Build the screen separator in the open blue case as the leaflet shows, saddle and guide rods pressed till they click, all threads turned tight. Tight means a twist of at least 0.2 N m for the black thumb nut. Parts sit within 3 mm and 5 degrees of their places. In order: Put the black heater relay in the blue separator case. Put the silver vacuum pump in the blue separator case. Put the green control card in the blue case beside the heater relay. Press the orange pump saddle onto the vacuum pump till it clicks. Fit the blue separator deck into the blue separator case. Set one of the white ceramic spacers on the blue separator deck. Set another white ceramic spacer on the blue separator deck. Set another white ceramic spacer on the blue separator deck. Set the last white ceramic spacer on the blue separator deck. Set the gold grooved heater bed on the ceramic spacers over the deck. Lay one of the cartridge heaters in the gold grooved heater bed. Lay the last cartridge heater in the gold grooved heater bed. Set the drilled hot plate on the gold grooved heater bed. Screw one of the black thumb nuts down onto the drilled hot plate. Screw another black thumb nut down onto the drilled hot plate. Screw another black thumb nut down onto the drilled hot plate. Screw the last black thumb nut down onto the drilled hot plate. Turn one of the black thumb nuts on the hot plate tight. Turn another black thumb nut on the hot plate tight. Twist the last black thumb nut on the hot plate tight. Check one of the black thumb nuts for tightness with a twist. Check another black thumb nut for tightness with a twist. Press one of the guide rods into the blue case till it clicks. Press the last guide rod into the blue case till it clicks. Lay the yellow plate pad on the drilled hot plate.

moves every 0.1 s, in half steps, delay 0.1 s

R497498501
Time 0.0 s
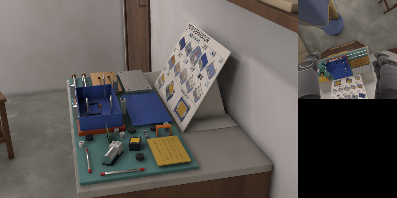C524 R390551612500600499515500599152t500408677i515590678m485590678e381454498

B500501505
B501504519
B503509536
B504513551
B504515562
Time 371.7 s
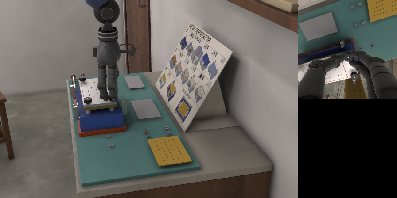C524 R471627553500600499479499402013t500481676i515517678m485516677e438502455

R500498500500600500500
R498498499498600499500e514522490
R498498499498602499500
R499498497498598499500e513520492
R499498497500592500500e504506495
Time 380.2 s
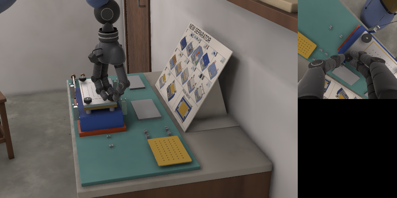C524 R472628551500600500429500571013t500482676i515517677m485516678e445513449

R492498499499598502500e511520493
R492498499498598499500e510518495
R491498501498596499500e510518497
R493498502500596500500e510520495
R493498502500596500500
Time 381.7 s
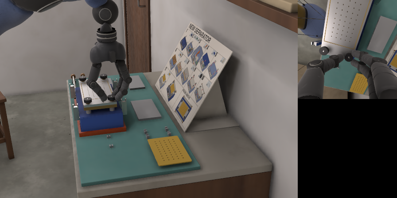C524 R470628551500600500590500543021t500478676i515522678m485521678e450523446

R501496503500420500500t500498500
R499496502500406500500m500501500e493486502
R500498500500402500500
R500496500501402498500e491486501
R499498502501402498500
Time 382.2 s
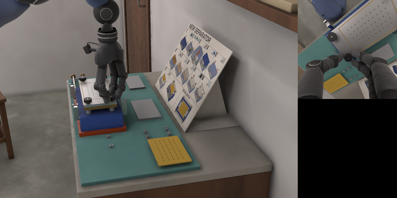C524 R471628551500600500537501593024t500476676i515522678m485522678e448520447

R497498501500404500500e492486504
R499496502500402500500
R499496502500400500500e490484503
R499498502500400500500
R499496504500398500500e492484506
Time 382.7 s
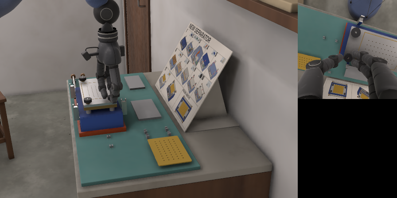C524 R471628551500600499450501587024t500476676i515522678m485523678e446515448

R499496502500398500500
R499498502500398500500e490482505
R499498504502400501500
R497496503500400500500e489482507
R497498503500400500500
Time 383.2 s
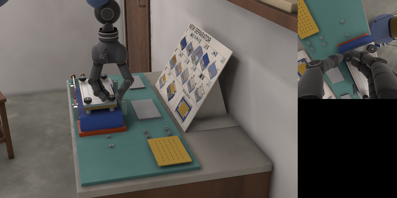C524 R472627552500600500401500513024t500476676i515522678m485523678e443510450

R497498503500398500500e490482509
R499496504502398501500
R497496503503400499500e487480506
R495498502501400498500
R495496502500398500500
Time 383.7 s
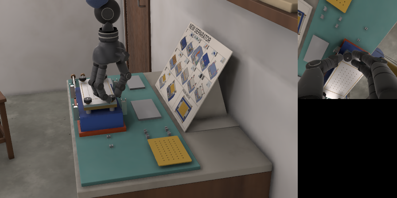C524 R471628552500600500430500429024t500476676i515522678m485523678e440505453

R497498503500398500500e488482511
R497498503500400500500
R496496501500400500500e486480510
R496496501502398501500
R497498501502398501500e486480510
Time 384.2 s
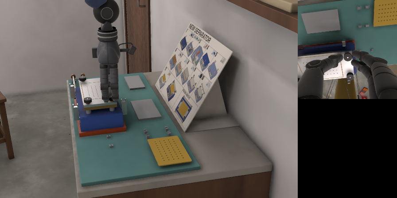C524 R471627552500600499514499401024t500476676i515522678m485523678e436499456

R497498501500400500500
R497496503500400500500
R496498501500398500500t500504500i500496500m500495500e484482509
R496496499502398501500
R494496500502400501500i500496500m500495500e481478512
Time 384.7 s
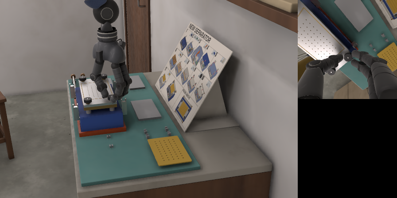C524 R471628552500600499588500452021t500478676i515521678m485521678e431493460

R496498501500428500500t500504500i500495500m500495500
Ri500501500m500495500
R497498503500494500500t500499501i500499500m500499500
Rt500502499i500497499m500497499
Rt500505498i500493498m500495498
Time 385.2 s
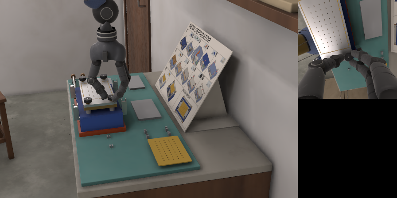C524 R470627552500600499600500491016t500480677i515520678m485517679e428489462

R497498503500530500500
R497498503501570498500
R497498503501594498500t500505498m500494498
R499498504500602500500t500506498m500493497e521526488
R499498504497602501500i500494498
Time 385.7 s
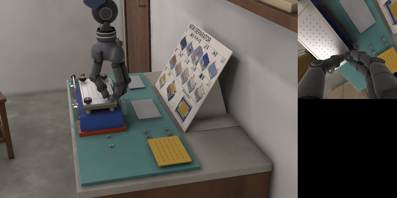C524 R470627552500600500583500445013t500482676i515518678m485517678e431493459

R499498504498602499500
R499498504500600500500e522526486
R499498502500602500500
R499498502498602499500
R500498500498602499500e518526489
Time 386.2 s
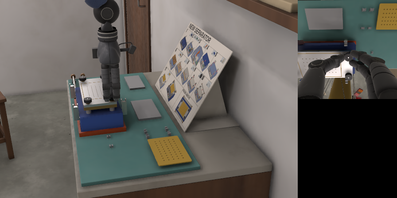C524 R471628553500600500506500400013t500481676i515518678m485516678e435498456

R500498500498602499500
R500498500498600499500e515524488
R500498500500600500500
R498498499500602500500e515526488
R499498497498602499500
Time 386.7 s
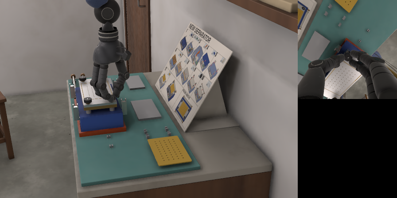C524 R472628552500600500424500435013t500481676i515517678m485516678e439505453

R499498497498600499500
R499498497498600499500e516524491
R497498497500602500500
R497498497500602500500e513522492
R497500497499602502500
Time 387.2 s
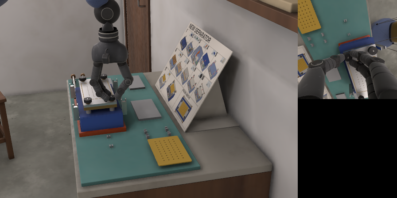C524 R472628552500600500402500521013t500481676i515516678m485516678e443510450

R494498498497602501500t500507497i500497499e513520494
R494498498498600499500
R494498500498600499500e509520493
R494498498500600500500
R496498501500598500500e511520493
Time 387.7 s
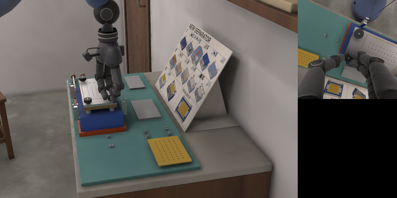C524 R471628551500600500457500590014t500481676i515515677m485520678e445515448

R497500501500598500500i500501500m500488496
R499500502497592501500m500486495
R497500501497568501500e507514498
R497500503500546500500i500498499m500488496
R497498501500498500500
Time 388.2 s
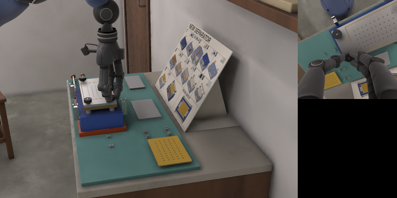C524 R471628551500600500529501596013t500482675i515516677m485520678e448519447

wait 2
R497498501
hold
Rt500505499i500499500m500490497
R497496501t500502500m500495499
Rt500499500i500501500m500501500e493486502
R497496501t500498500i500502500m500502500
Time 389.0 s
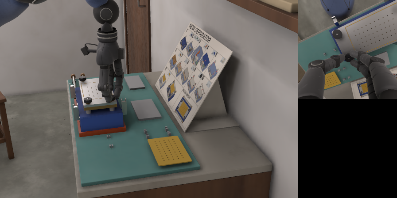C524 R471627551499600500525501597014t500482676i515516677m485520679e448519447

Rt500497500i500503500m500503500
Rt500497500
Rt500499500i500502500
hold
Ri500501500
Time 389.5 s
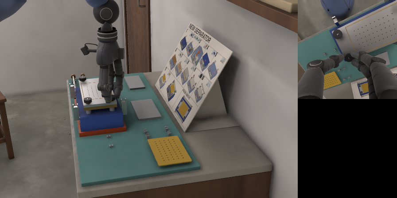C524 R471627551499600500525501597020t500479676i515520678m485523679e447517447

hold
hold
Rt500498500i500502500m500502500
Rt500497500i500504500m500502499
Rt500496500
Ri500503500
Rt500498501
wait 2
R499496502501460498500m500499500
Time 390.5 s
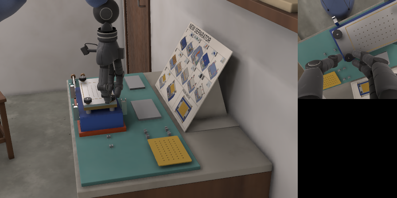C524 R471627551499600500525501597028t500474677i515524678m485525678e447517447

R501496503501420498500t500504498i500497499m500496499e492486506
R501496504501404498500t500502500i500500501m500499500
R501498504500404500500t500506498i500496499m500496499e491482507
R501498503500402500500t500509497i500494498m500494498
R500498500500402500500t500498500i500500501m500500501
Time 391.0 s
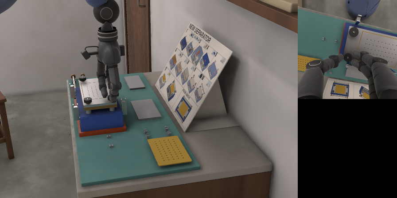C524 R471627551500600500455500589021t500478676i515522677m485522677e445514449

R497498501501420498500t500496502i500502501m500502501e493490502
R499500502501456498500t500493503
R499502502t500497501
R499502502
R497502501t500501500
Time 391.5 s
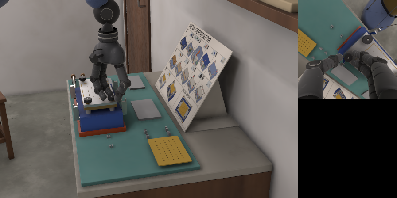C524 R472628551501600500420501560025t500475677i515523678m485523678e443511450

hold
R497498501
hold
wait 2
R499496502t500505499i500496500m500496500
Rt500506500
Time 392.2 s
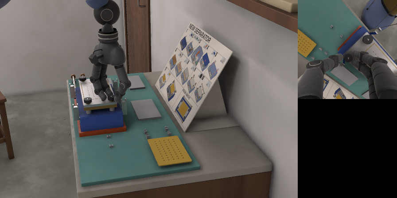C524 R472628551501600500420501560024t500476677i515523678m485523678e443511450

Ri500496500m500495500
Rt500505500i500495500m500499500
Rt500505498i500496499m500496499
Rt500517492i500488495m500487495
Rt500526486i500480491m500478491
Rt500521490i500484493m500483493
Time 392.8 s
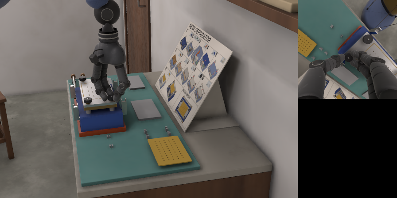C524 R472628551501600500420501560014t500482676i515518678m485519678e443511450

R497496503499502502500t500523489i500482493m500482493
R495496502500516500500t500526487i500480491m500480491
R496498501498530499500t500528485i500477490m500478490
R496498501498536499500i500478490
R496498501500536500500t500528485e503506497
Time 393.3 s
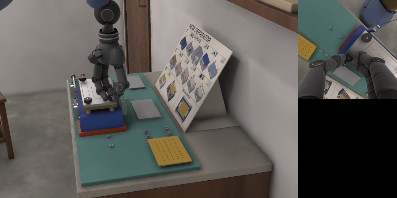C524 R472628551500600500427500569011t500484675i515517677m485517677e444512450

R496498501500524500500
hold
hold
R497498503500520500500
R496498501500540500500
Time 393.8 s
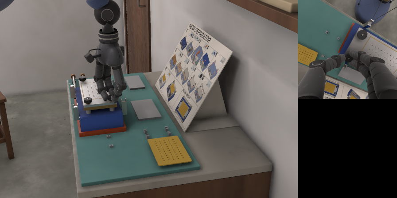C524 R472628551500600499440500580010t500484675i515515677m485517677e444512449

R496498501500548500500
R495498502498548499500
R495496502498550499500e504508499
R497496503500546500500i500481491m500477490e497494501
R497498501500530500500
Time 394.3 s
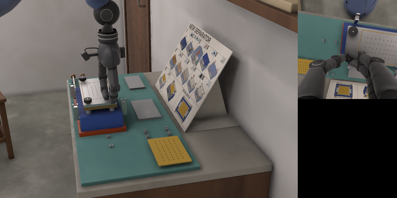C524 R471628551500600499475501597010t500484675i515515676m485518677e445515449

hold
hold
R499496504t500522490i500486495m500482493
R499494504t500508497i500495498m500494498
R499494502500504500500t500499500i500501500m500501500
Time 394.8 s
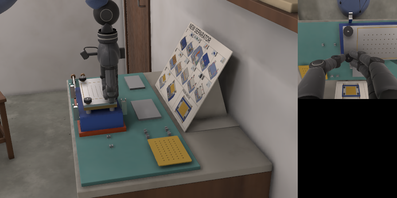C524 R471628551500600499486501599011t500483676i515515677m485518677e445514449

R499492502t500498500i500502500m500502500
Rt500497500i500503500m500503500
hold
Rt500499499i500501499
Rm500499500
Rm500499500
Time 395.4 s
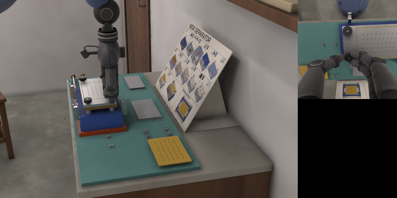C524 R471628551500600500488500599019t500479675i515519677m485522678e445513449

hold
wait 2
R497482501t500496501i500504500m500503500e492490499
R496466505500496500500t500498501i500503500m500501500
R488466515500484500500t500498501i500502501
R479478529500470500500
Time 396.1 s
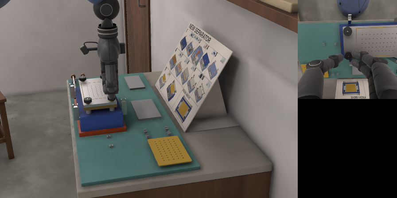C524 R471623551500600500486500599023t500477676i515522677m485523678e443511449

R469488548500450500500t500499500i500500501
R459494564500434500500e500478555
R454498571500426500500i500501500m500501500e499476563
R452498572500424500500e499480563
R452498570500424500500e500484561
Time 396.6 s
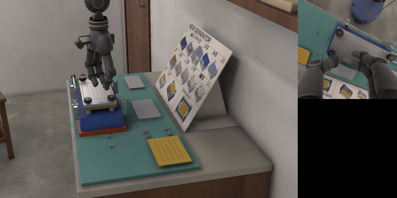C524 R462622566500600499437501578024t500476676i515523678m485523678e442505460

R452498570500422500500e499484563
R452498570502422501500e497484563
R454498571502424501500e493484563
R454498571502424501500e491484563
R453498568502426501500e490486564
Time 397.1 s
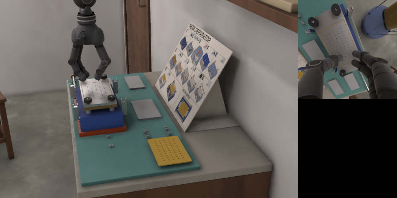C524 R450622584500600499402501519025t500476676i515523678m485523678e441500478

R458500562502434501500e491488556
R466504550502446501500
R479516531502466501500
R490526516500484500500
R496526505
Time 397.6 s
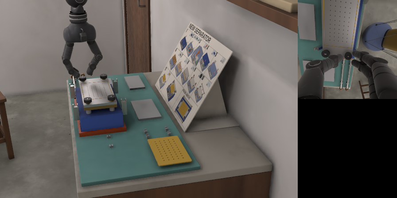C524 R442625596500600499404500472025t500476676i515523678m485523678e439497493

R497518503
R497508501
R497502501
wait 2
R497498501
R497498501501500498500t500503500i500497500m500497500
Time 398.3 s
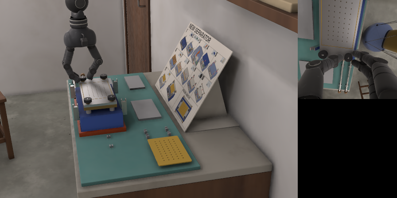C524 R442628596500600499404500471025t500476676i515523678m485523678e440499495

Rt500504500i500496500m500496500
hold
Rt500504500i500496500m500496500
Rt500504500i500496500m500496500
Rt500499500i500501500
Rt500505498i500497499m500497499
R497498501t500517493i500487495m500488495
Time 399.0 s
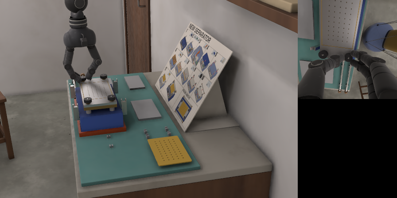C524 R442628596501600500404501471017t500480677i515519678m485519678e440499494

Rt500527487i500479491m500480491
Rt500521490i500485494m500484493
R496498501500502500500t500523489i500484494m500482493
R496498501500516500500t500525487i500481492m500480491
R496498501500530500500t500528485i500479491m500478490
R496498499500538500500e510510497
